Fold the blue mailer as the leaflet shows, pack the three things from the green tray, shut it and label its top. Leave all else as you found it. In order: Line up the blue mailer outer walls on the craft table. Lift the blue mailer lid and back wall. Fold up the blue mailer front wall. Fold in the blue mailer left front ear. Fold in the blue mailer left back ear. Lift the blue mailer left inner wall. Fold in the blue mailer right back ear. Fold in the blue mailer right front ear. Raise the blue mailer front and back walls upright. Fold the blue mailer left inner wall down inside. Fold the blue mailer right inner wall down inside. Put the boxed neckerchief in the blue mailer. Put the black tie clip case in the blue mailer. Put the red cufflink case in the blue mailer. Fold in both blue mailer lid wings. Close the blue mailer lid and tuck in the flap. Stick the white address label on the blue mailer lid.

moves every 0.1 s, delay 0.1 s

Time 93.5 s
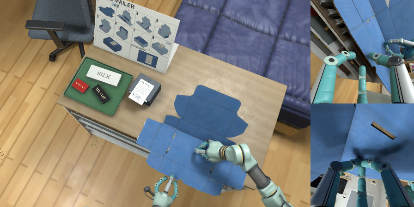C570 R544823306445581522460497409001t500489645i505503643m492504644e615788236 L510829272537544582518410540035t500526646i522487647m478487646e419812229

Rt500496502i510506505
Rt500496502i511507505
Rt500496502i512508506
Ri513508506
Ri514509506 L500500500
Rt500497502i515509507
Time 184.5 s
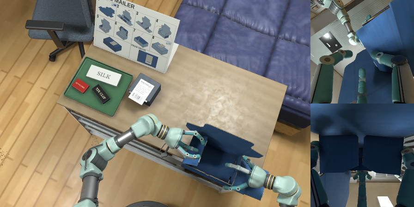C570 R575812284417541538446455429136t500403637i573549641m462522649e606793193 L537790301590519460483598508050t500532646i529483647m471483647e427798288

Rt500503502i501494502m486508499 L477517511t500504501
Rt500503502i500497502m490506499 L480520508
Ri499498501m492504499 L487522505502500504500t500505501
Rt500503502i499498501m494503499 L495524501504500509500t500506501i501500500m499499500
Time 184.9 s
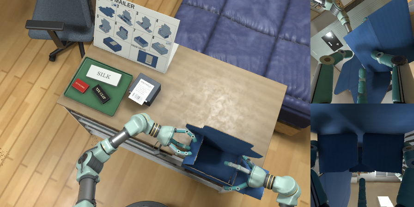C570 R575811284417540538446454429142t500401636i579547640m445531649e606793193 L529797304590516460486599507051t500532646i529483647m471483647e423801285

Rt500502501i500498500m496503499 L503519497507500515500
Ri500499500m497502499 L508512495508500519500t500507501i501499500m499499500
Ri500499500 L510510494510500522500t500512503i501499500
Ri500499500 L511509494510500522500t500517504i502499500m499500500
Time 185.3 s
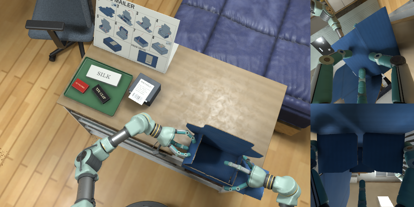C570 R575811284417541538446454429142t500401635i580548639m440534647e606793194 L529802304586533461470594514048t500525643i530482647m470482647e422798287

L511508494510500522500t500521505m499500500
Rt500504503i495497503m504498501 L511506494510500522500t500525506m498500500
Rt500509505i488494506m511494502 L511505494510500523500t500528506i502501500
Rt500515508i480489509m520488502 L511505493510500523500t500531506m498499500
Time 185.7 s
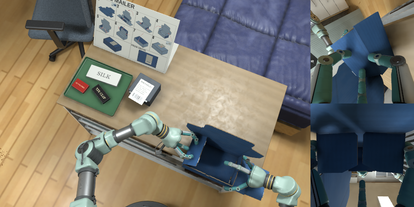C570 R575811284417541538446454430142t500401636i580547639m442534648e606793194 L531803303575557467448582524048t500524642i531481646m469482646e425787294

Rt500518508i477487509m521488500 L510508494510500523500t500533506i502500500
Rt500514507i482488508m512493500 L509513494510500522500t500519506i501499500m500499500
Rt500512506i487489507m500500499 L508519494510500521500t500512505i499499500m501500500
Rt500508505i492490506m491505500 L508523495509500520500t500502502i492504498m508504498
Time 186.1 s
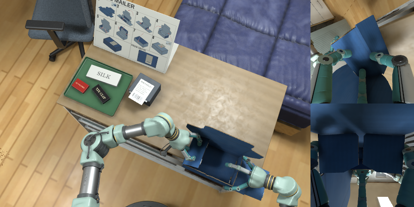C570 R576812283417541538445455429137t500404637i575549641m462522649e606793193 L534803303557578475429563532051t500527643i532482646m468482646e433775301

Rt500507504i495492505m488507500 L508524495509500520500t500495500i482511494m518510494
Rt500506503i496493504m489506499 L508523494509500520500t500493500i476515490m524514490
Rt500506503i496495503m491505499 L510522493509500520500t500500503i485509494m514509494
Rt500506503i496496503m493504499 L511523493509500521500t500505505i496504499m502503499
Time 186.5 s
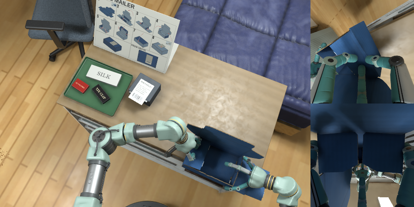C570 R576811283417541538445455430142t500401636i579547640m449529648e606793193 L533806303537592484416540537016t500515637i513490639m487491639e442765303

Ri497497502m495503499 L512527492509500521500t500509507i506499504m494498504
Rt500505503i497498502m496502499 L512533492508500521500t500514508i513494507m487493507
Ri498498502 L512542492507500518500t500517510i518491509m482490509
Ri498499502m498501500 L510549493505501514500t500531511i510494508m490495508
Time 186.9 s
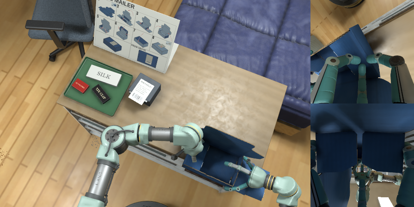C570 R575811283417541538445455430142t500400635i580547640m443533647e606793194 L535808302514599496409514540015t500521637i511494637m489493637e456756303

R502501501500500500500 L500500502498500497500t500533512i497502502m504504501
L498496503t500522515i479514489m523515487
Lt500514514i474517483m528517482
Lt500504505i485509490m515509490
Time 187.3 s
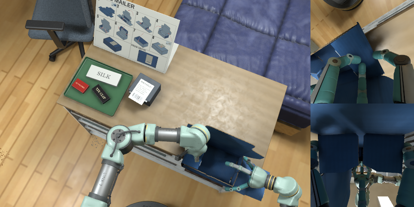C570 R576812283417541538445455430142t500403637i580550640m442533647e606793194 L536806303510599496409511540018t500538644i506497637m494497637e460752302

Lt500495498i491503497m510502497
Lt500482493i481507494m519506494
Ri498495502 Lt500488496i485505498m515504498
Rm499501500 Lt500494498i489503499m511502499
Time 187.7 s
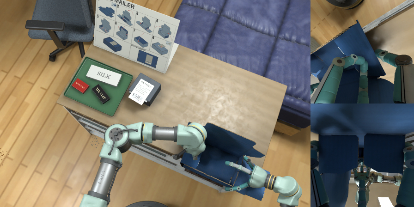C570 R576812284417541538445455430142t500403637i580550639m442533647e607793193 L536808303513599495409514540018t500540646i505501639m495502639e458754303

Lt500498499i493500499m508499500
Lt500501500i495499500m505498501
Lt500499500i494499501
Lt500501500i496498501m504497501
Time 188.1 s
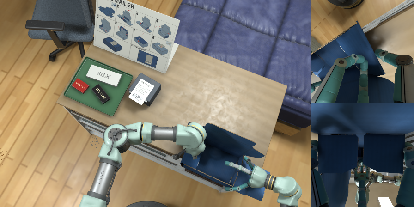C570 R576812283417541538445455430142t500402637i580549640m441534647e606793193 L536807303514599495410514540019t500542646i506501643m495502643e457753303

L498504499m504497501
L497503500
L496503500i503495501m498494501
L496502500i505494500m495493501
L496501500t500495501i508493502m492492502
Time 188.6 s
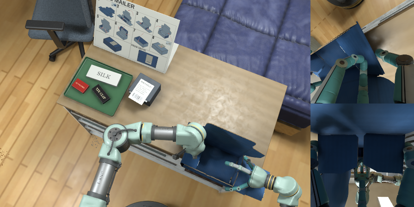C570 R576812283417541538445455430142t500402636i580549640m441534647e606793193 L535806303513599495409514540021t500542646i506498644m494499644e457753303

Lt500489501m493494503
Lt500489501
L498500499t500494500i503499502m497499502
Lt500499499i499502500m501502500
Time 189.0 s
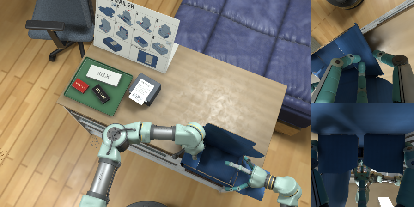C570 R576812283417541538445455430142t500402637i580549639m441534647e606793193 L534807303513599495409514540025t500535647i511492645m489492645e456753303

hold
L499499499t500498499i496504499m504504499
hold
hold
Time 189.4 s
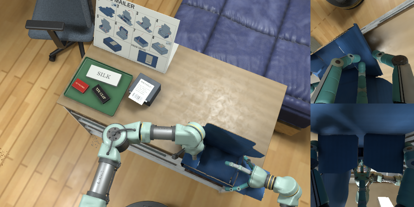C570 R576812283417541538445455430142t500402637i580549639m441534647e606793193 L534807303513599495409514540023t500534647i510493646m490493646e456753303

hold
Lt500497499
L498497500500500501500
L497494501501500503500
L497492502501500502500
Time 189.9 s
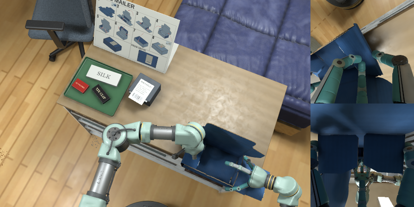C570 R576812283417541538445455430142t500402637i580549639m441534647e606793193 L534806303513599495409514540020t500534646i508495645m492494646e456752303

L498495501500500499500
L499499500498500495500t500498500i501499500m499500500
L499502499496500492500t500496500i506496501m494496501
L499504499495500491500t500496501i513492502m487492502
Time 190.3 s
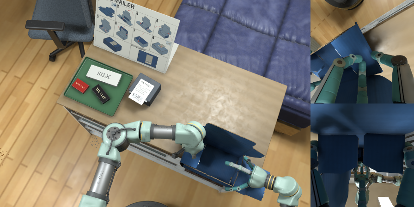C570 R576812283417541538445455430142t500402637i580549639m441534647e606793193 L534805304513599495410514540016t500531646i508496645m493496645e456752303

L499504499495500490500t500496501i514492502m485492502
L499505498495500490500t500501501i515492501m484492501
L499506498495500490500i513493500m487493500
L500508498495501490500t500509502i512493500m488494500
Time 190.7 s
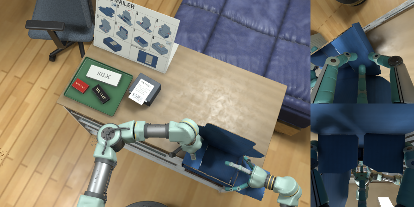C570 R576812283417541538445455430142t500402637i580549639m441534647e606793193 L534805304524597490412526539032t500524645i520488646m479488646e450756304

L500509498495501490500t500511503i510495500m491495500
L500505499496501489500t500508500i509496500m491496500
L499504499496500490500t500503500i501500501
L499503499496500492500i498502501
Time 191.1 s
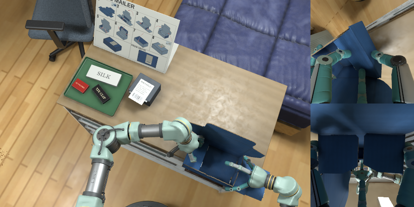C570 R576812283417541538445455430142t500402637i580549639m441534647e606793193 L535807303534593484416538538057t500534647i533481646m468481646e445763303

L499501499498500495500t500499500i497503501m501501501
Li497503500m505503501
Li496503500m506503501
Lm504502500
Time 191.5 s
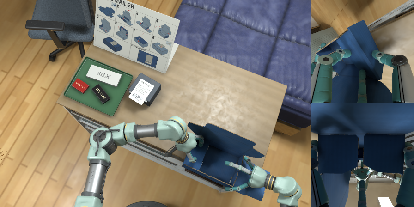C570 R576812283417541538445455430142t500402637i580549639m441534647e606793193 L535808303541589481419545537058t500534647i532481647m466481647e442767303

L499500500i496503500
Lm502501500
Li497503499m501501500
hold
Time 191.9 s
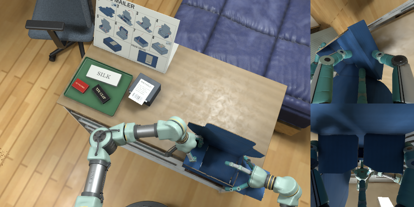C570 R576812283417541538445455430142t500402637i580549639m441534647e606793193 L535808303541589481419545537053t500534647i530482647m470483647e442767303

hold
L501505498503500507500
L503510497506500514500
L504512497509500520500
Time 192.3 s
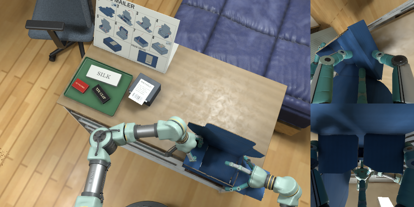C570 R576812283417541538445455430142t500402637i580549639m441534647e606793193 L535809303540590482418544537052t500534647i529483647m471483647e443766303

L504512497510500521500i500502500
L504514497510500521500
L504516497509500519500
L503519498507500515500i501502500
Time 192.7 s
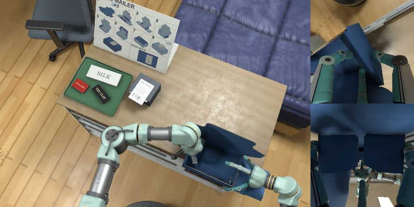C570 R576812283417541538445455430142t500402637i580549639m441534647e606793193 L536813302518598491411520540051t500534647i528483646m471483647e455759302

L501519499505500510500i502501500
L499514500
L499507499
L499502499501500500500
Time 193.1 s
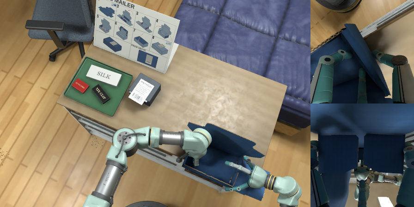C570 R576812283417541538445455430142t500402637i580550639m441534647e606793193 L537820302503600498409504541052t500534647i529483646m471483647e464758300

L499499499
Li501501501
hold
hold
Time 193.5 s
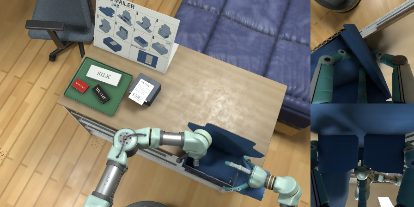C570 R576812283417541538445455430142t500402637i580550639m441534647e606793193 L537820302503600499409503541052t500534647i530483647m471483647e464759300

hold
L498499500
Li501501500
L497499500
hold
L498499500
Li500501499
hold
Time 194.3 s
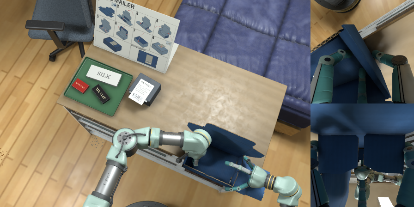C570 R576812283417541538445455430142t500402637i580550639m441534647e606793193 L536821302503600499409503541053t500534647i530483647m471483647e464759300

Lt500494500i495503500m504503500
Li496502500
Lt500494500i496503500m505503500
Lt500500499i495503500m505503500
Lm505504499
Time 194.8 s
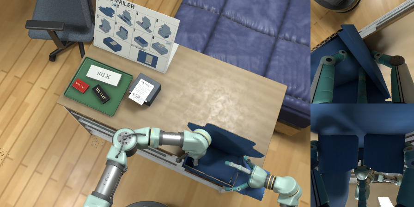C570 R576812284417541538445455430142t500402637i580550639m441534647e606793193 L536821302503600499409503541046t500530647i527484647m474484647e464759300

Li495503499m505504499
Li495504499m505504499
Li495504500m505504500
Li496503500m505503500
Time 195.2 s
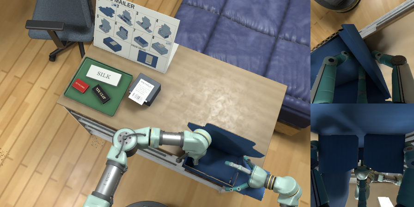C570 R576812283417541538445455430142t500402637i580550639m441534647e606793193 L536821302503600499409503541040t500532647i522487647m478487647e464759300

Li495503500m505503500
Li494504499m506504499
Lt500500501m506504499
Lt500500501i494504499m505504499
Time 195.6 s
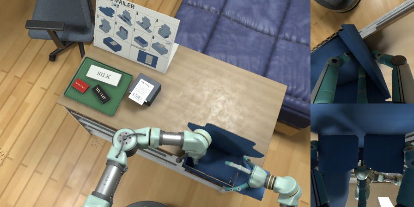C570 R576812283417541538445455430142t500402637i580550639m441534647e606793193 L536821302503600499409503541033t500532647i518489647m483489647e464759300

Lm505504500
Lt500500499i495503499m505504499
Li495504499m505504499
Lm506505499
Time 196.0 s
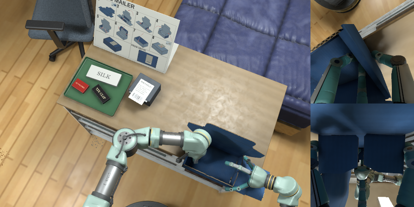C570 R576812283417541538445455430142t500402637i580550639m441534647e606793193 L536821302503600499409503541026t500533647i513492647m487492647e464759300

Li496503500
Li496503500m506504499
Li495503500m506505499
Li495504499
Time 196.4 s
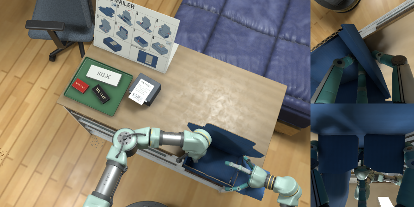C570 R576812283417541538445455430142t500402637i580550639m441534647e606793193 L536821302503600499409503541020t500533646i509494648m492494648e464759300

Li494504499
Lt500489497i487508491m514509490
Lt500478492i475515480m526516479
Lt500472487i469518470m533519468
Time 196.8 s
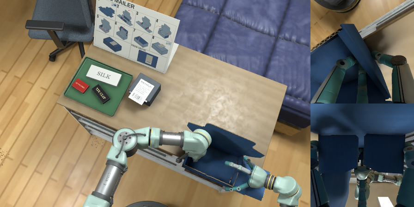C570 R576812284417541538445455430142t500402637i580550639m441534647e606793193 L536821302503600499409503541012t500530646i506498646m494498647e464759300

Li470515472m532516470
L499497498t500479490i470512474m532512472
L497497500
L495496501
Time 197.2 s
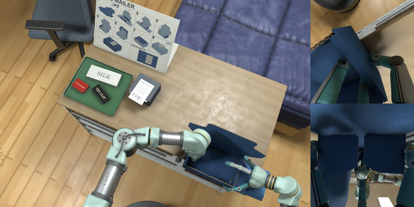C570 R577812283417542538445455430142t500402637i581550639m441534647e607792193 L536821303503600499409503541007t500523644i505503644m495503645e464759300

R497498500 L494497502
L494498501m532513472
L496501501i469512474
L497503500
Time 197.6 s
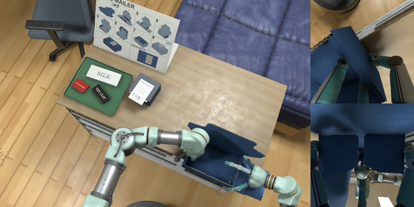C570 R576812284417541538445455430142t500403637i581550639m441534647e606793193 L534820303503600499409504541006t500522643i505502644m495502645e462759301

L498506500
L498508500i469513473m533514471
L499509499
L499510499
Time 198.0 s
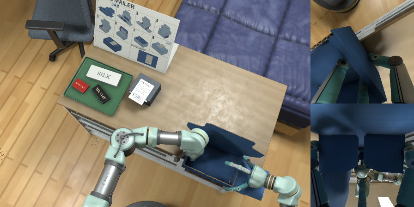C570 R576812284417541538445455430142t500403637i581549639m441534647e606793193 L534822303503600499409504541005t500521643i505502644m496502645e462760301

hold
hold
hold
hold
L498512499
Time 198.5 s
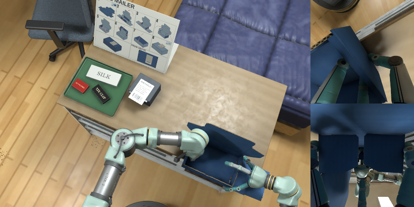C570 R576812283417541538445455430142t500403637i581549639m441534647e606793193 L534822303503600499409503541005t500521643i505502644m496502645e462760300

L498514499
hold
hold
hold
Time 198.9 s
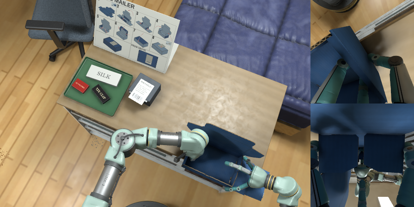C570 R576811283417541538445455430142t500402637i581549639m441534647e606793194 L534822303503600500409503541005t500521643i505502644m496502645e462760300

L499515499
L499517499
hold
L498517499
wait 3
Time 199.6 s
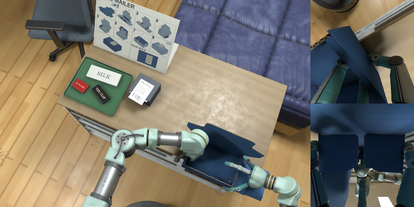C570 R576811283417541538445455430142t500402637i581549639m441534647e606793194 L534823303503600500409503541004t500521642i505502644m496502645e463761300

L499518499
L499520499
hold
Lm532514472
hold
